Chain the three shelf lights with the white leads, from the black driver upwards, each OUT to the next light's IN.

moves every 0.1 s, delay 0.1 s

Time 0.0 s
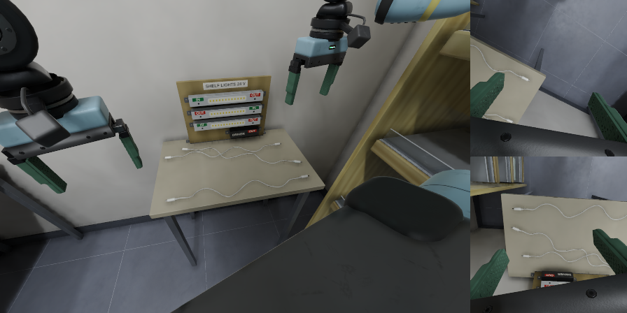C543 R545549357500600499411500453110e602500305 L439560301500600500411500454110e388510242

hold
B502501497
B507505488
B514511476
B521516464
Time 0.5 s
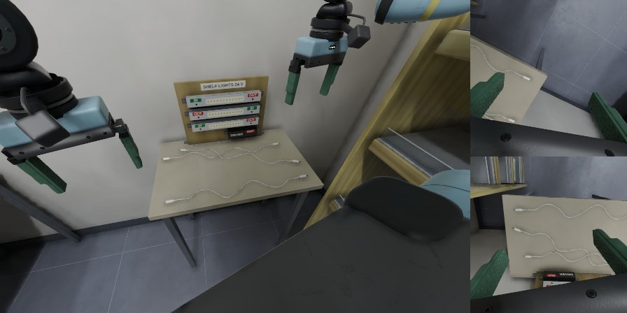C543 R545549357500600499411500453110e601500306 L439559301500600500411500454110e388510241

B527520454
B533524445
B538527437
B541529431
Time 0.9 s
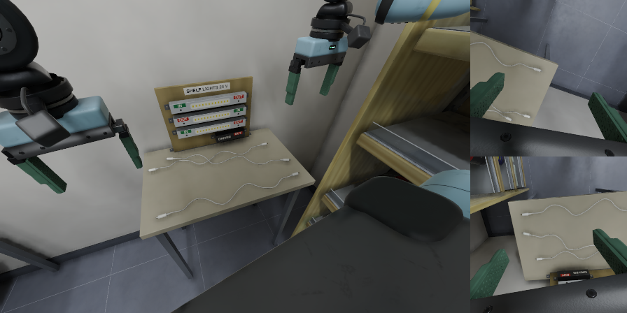C543 R545549357500600499411500453110e601500307 L439559301500600500411500454110e390510239

B544530427
B546531424
B546532423
B545531425
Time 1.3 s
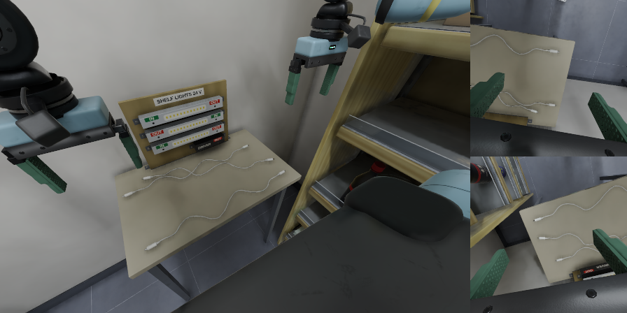C543 R545549357500600499411500453110e602500307 L439560301500600500411500454110e390510238

B543530428
B540528434
B535525440
B530521449
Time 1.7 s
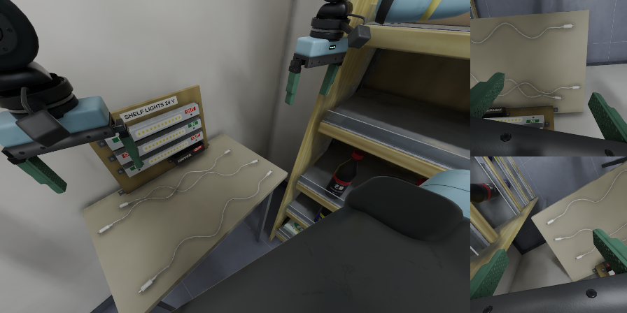C543 R545549357500600499411500453110e602500306 L439560301500600500411500454110e390510239

B524517459
B518513469
B511509481
B504504492
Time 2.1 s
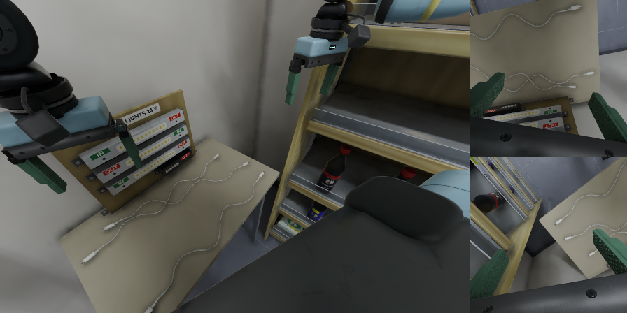C543 R545549356500600499411500453110e602500305 L439560301500600500411500454110e389510241

hold
hold
hold
hold
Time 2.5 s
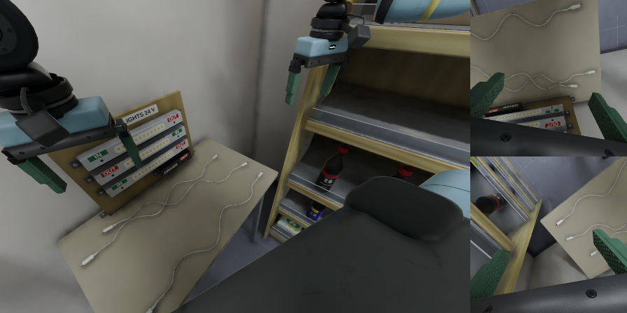C543 R545549357500600499411500453110e601500305 L439559301500600500411500454110e388510243

hold
hold
hold
R500501500 L500501500
